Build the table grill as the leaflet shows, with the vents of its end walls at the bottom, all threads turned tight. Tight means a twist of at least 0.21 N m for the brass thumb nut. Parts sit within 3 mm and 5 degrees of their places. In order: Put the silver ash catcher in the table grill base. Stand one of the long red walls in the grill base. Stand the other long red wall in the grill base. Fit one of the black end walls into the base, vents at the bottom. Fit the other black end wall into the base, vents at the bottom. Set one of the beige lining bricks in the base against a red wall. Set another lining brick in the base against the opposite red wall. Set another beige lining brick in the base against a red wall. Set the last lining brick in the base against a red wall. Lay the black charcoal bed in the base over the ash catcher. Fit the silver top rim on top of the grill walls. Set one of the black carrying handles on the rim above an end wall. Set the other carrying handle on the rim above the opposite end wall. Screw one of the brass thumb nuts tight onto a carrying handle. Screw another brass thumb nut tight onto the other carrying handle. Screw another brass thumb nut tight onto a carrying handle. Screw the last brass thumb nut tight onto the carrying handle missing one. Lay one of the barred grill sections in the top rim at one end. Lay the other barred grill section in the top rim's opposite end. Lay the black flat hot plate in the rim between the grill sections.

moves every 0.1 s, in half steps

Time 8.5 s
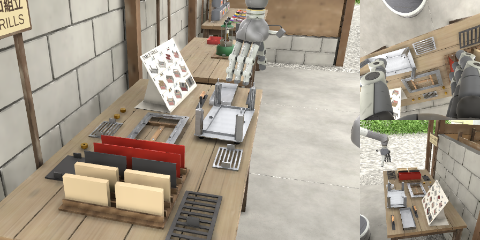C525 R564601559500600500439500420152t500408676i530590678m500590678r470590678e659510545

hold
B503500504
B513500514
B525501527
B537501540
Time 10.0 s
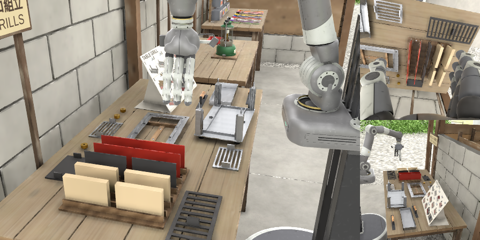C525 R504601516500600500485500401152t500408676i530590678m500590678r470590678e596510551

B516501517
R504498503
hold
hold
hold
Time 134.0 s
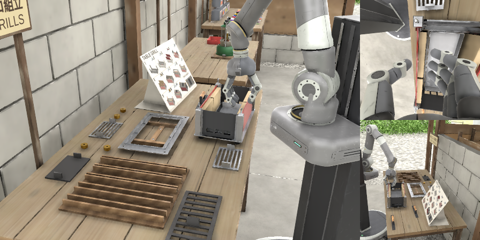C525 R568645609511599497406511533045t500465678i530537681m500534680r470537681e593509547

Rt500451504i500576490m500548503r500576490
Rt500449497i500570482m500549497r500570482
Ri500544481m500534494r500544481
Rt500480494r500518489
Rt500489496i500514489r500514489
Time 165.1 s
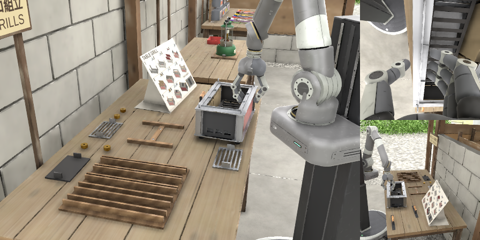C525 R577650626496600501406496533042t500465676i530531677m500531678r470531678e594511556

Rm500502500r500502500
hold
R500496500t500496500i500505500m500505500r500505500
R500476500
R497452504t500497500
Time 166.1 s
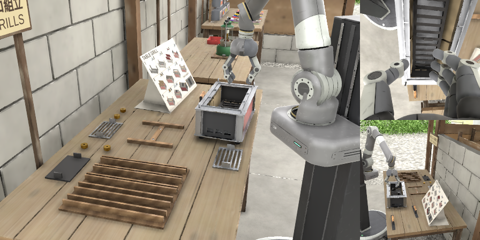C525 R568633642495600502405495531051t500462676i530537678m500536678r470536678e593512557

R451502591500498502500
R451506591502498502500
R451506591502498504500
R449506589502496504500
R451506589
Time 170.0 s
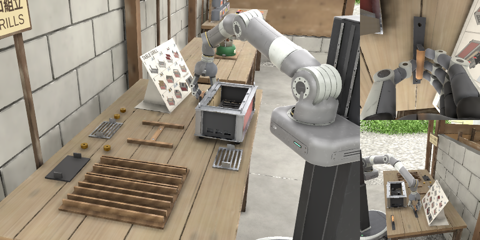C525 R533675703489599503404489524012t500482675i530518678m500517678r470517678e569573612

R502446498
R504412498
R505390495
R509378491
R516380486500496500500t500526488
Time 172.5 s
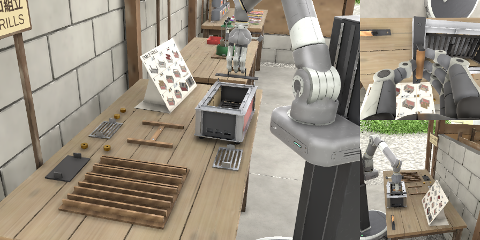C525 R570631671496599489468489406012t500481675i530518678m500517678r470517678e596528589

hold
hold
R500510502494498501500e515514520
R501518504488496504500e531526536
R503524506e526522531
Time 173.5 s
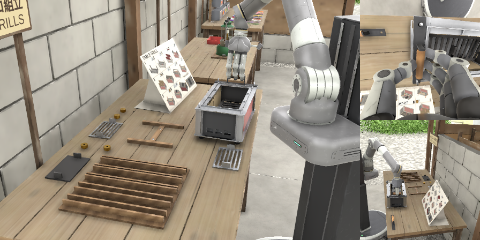C525 R570640672494598483470482406012t500481675i530518678m500517678r470517678e600533597

hold
R500500500
Rt500518493i500489496m500489496r500489496
Rt500506498i500496499m500496499r500496499
R500498500t500499500i500501500m500501500r500501500
R500496500t500498500i500502500m500502500r500502500
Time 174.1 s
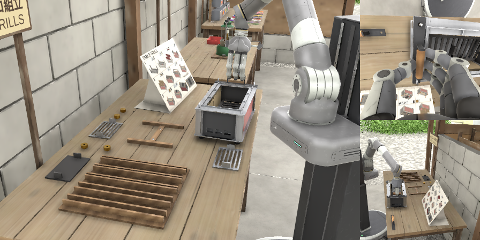C525 R570640672494598483470482406015t500480676i530519679m500518678r470518678e600533596

Rt500497500i500503500m500503500r500503500
Rt500497500i500504500m500504500r500504500
Rt500491500i500507500m500507500r500508500
Rt500493500m500506500
hold
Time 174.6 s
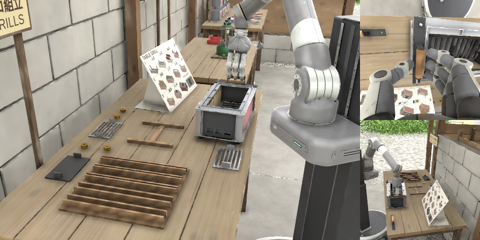C525 R570640672494598483470482406029t500472676i530526679m500525678r470525678e600533596

Rm500502500
R500496500
R500484500
R500468500
R500452500
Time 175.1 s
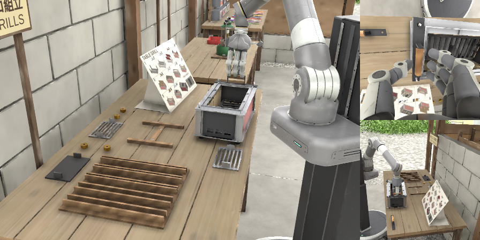C525 R570636672494598483470482406033t500471676i530527679m500527678r470527678e600532595

R500442500e512488484
R500448500e517490490
R502462500e515494494
R500480500500500500500
hold
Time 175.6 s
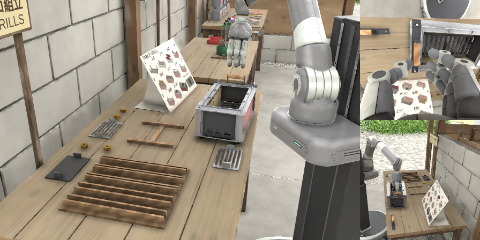C525 R570625672494598484470483406033t500471676i530527679m500527678r470527678e603530593

R500500500
hold
hold
hold
B503500495
B511500481
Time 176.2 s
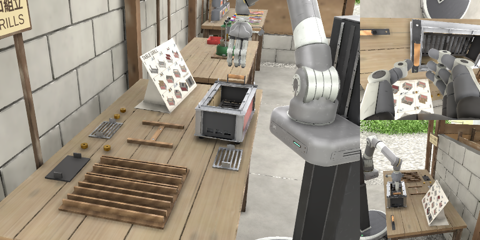C525 R571625672494598484469483407033t500471676i530527679m500527678r470527678e603530593

R500500500 B521499463
R500500500 B529499450
B531499446
B529499449
B522499461
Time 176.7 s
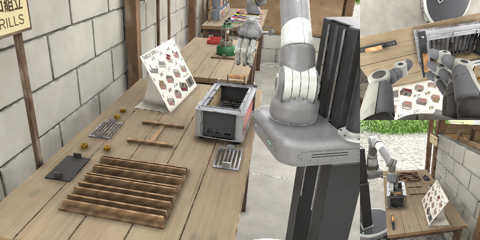C525 R583625676491598485452483414033t500471676i530527679m500527678r470527678e600530592

B511500480
hold
R500498498
hold
hold
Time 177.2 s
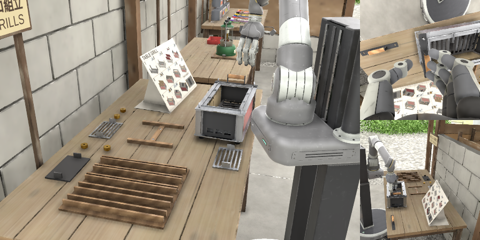C525 R584625676490598485450483415033t500471676i530527679m500527678r470527678e599530592

hold
hold
R506516517500512500500t500495500i500505500m500505500r500505500
R513534539502526502500t500491500i500509500m500509500r500509500
R522552562504546501500
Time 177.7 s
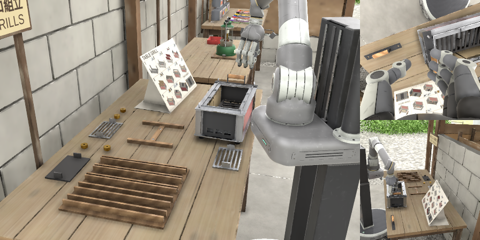C525 R586630682488599488439483423044t500465676i530533679m500533678r470533678e599533595

R527560571506562501500m500505500r500505500
R526562573508570501500e495540537
R523560572510574501500e484536532
R523560572510574499500
R525560571510574499500
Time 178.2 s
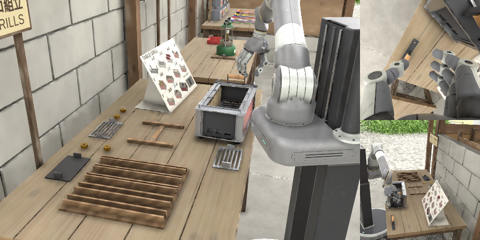C525 R592647703485599503404486477051t500462676i530536679m500536678r470536678e598545606

R526564573510572497500
R523568570510568497500
R517564554508552497500
R511550535506534497500
R506526517504518498500
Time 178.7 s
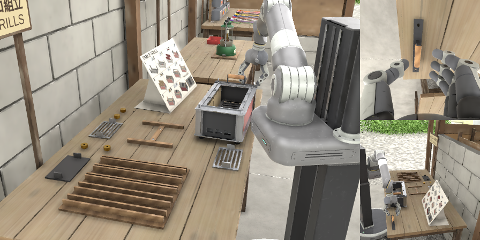C525 R597663717492599513404489524051t500462676i530536679m500536678r470536678e594559615

R501508504
hold
R500498500
R500502500t500505500i500494500m500495500r500495500
R500516502t500513500i500487500m500487500r500487500
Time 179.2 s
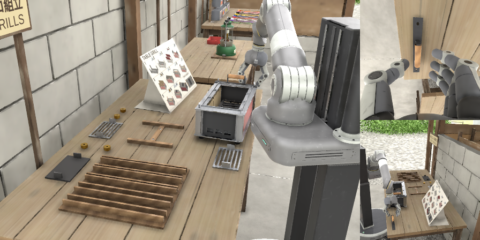C525 R597664717492599514404489525046t500464676i530533679m500534678r470534678e594560615

R501532504502500500500i500487500
R501544506t500513500i500486500m500487500r500487500
R503546506t500513500i500492500m500488500r500488500
R502536504t500506500i500493500m500494500r500494500
R500524502t500506499i500495499m500494499r500494499
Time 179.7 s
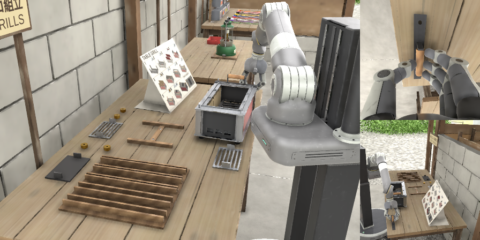C525 R598674719492599515404489525014t500480676i530518679m500517679r470517679e594566618

R498512500t500504498i500496498m500498499r500498499
Rt500506497i500496498m500496498r500497498
Rt500507497
Rr500496499
Rt500508497i500496498m500495498
Rt500509497i500495498
Rr500495499
Rt500510496i500494498m500494498r500495498
Rt500511496
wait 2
Rt500513495i500493498m500492498r500493498
hold
Rt500514495i500492498
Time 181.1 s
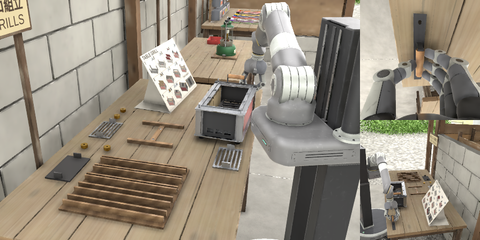C525 R598675719492598516404489525013t500481675i530517678m500517678r470516678e594566618

hold
Rt500516494i500491497m500491497r500492497
hold
Rt500517493m500490496r500491497
hold
Rt500518492i500490496
hold
Rt500520492i500489496m500489496r500490497
hold
Rt500521491i500488496m500488496r500489496
hold
Rt500522490i500488495m500487495
hold
Rt500524489i500487495r500488495
hold
Rt500525488i500486495m500486495r500487495
R500500498
R499480496498498500500t500526487i500485494m500485494r500486495
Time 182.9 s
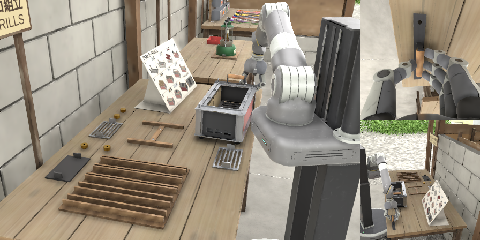C525 R598674719492599515404489525012t500481675i530516678m500516678r470516678e594566618

R497450492500494500500
R494414487500486500500
R493394477500482500500
R490392471500478500500
R487394463498476500500
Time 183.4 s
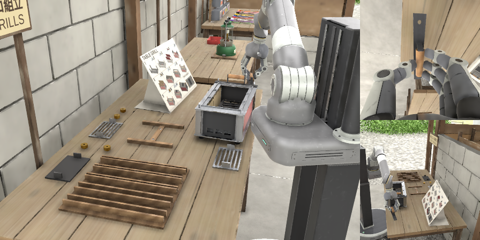C525 R596650713490598514401489509012t500481675i530516678m500516678r470516678e595552611

R482400454498474500500
R479406444498472500500
R473414433498472500500
R470422425500470500500
R463436416498468500500
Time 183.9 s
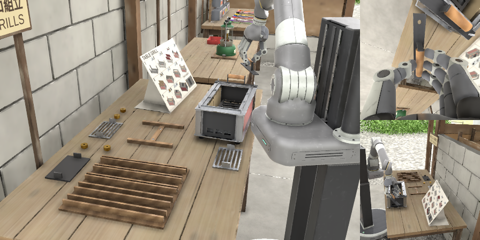C525 R589627696487598512402489482012t500481675i530516678m500516678r470516678e594532595

R460448410498468500500e481440430
R458460407498468500500e477444428
R457470403498466500500
R457482399498466500500
R455490399498466500500
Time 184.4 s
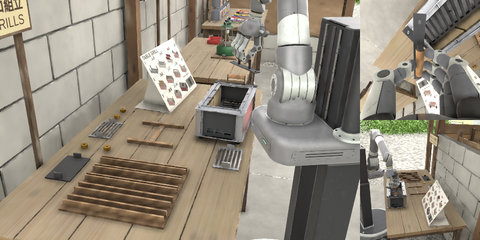C525 R577619669484598507412489453012t500481675i530516678m500516678r470516678e591517574

R453498399498466500500
R454504397496466501500
R457508399498466500500
R455510399498468500500
R455510399498468498500
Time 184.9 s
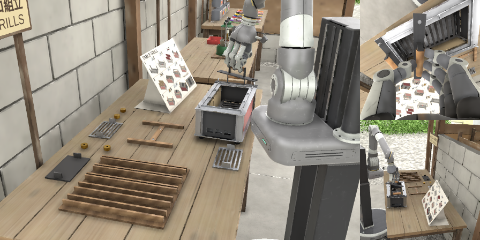C525 R565621641483599502432489428012t500481675i530516678m500516678r470516678e590509554

R455510399498468500500
R455510401498470500500
R455508401498472500500
R455508401498472500500
R455510401498474500500
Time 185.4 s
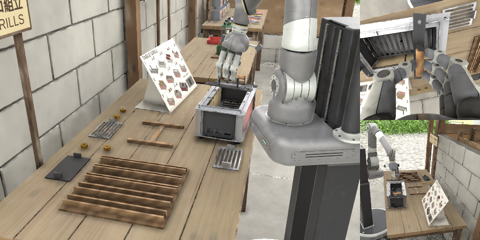C525 R552624613484599497454489412012t500481675i530516678m500516678r470516678e589506536

R455512401498476500500
R457516405498480500500
R466526428498484500500
R480530454498488500500
R491520479
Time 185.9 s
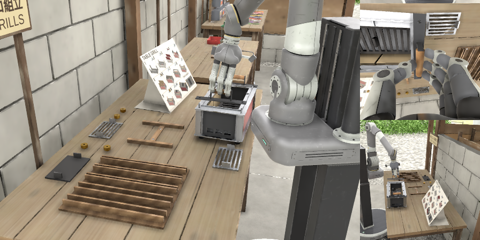C525 R544630594485599494469489406012t500481675i530516678m500516678r470516678e590506525

R497506494
hold
R500498502
hold
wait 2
R500498502
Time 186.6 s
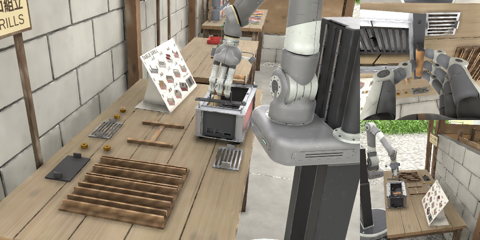C525 R544631593484599493468489406012t500481675i530516678m500516678r470516678e590506525

hold
hold
hold
R502512500
R502526500500502502500
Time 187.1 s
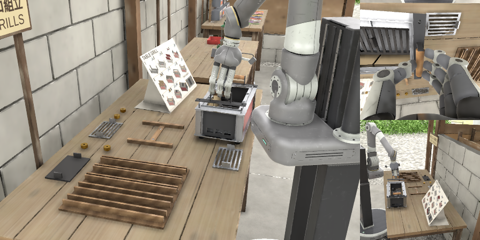C525 R544632594484599493468489406012t500481675i530516678m500516678r470516678e590506526

R500528500
R500524498
R500524498
R500522500
R502512500
